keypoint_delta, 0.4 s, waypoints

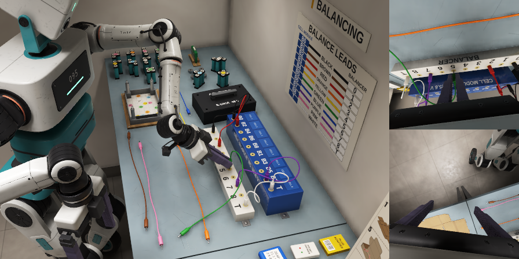R -222 789 550, 9 100 -2, 25 0 97, 128. L 108 912 959, 69 70 16, -24 1 97, 11. Base. Camera 982, 0 63 78, 100 0 0

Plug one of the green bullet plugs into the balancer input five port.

R500500500 L500507500502501490497501511
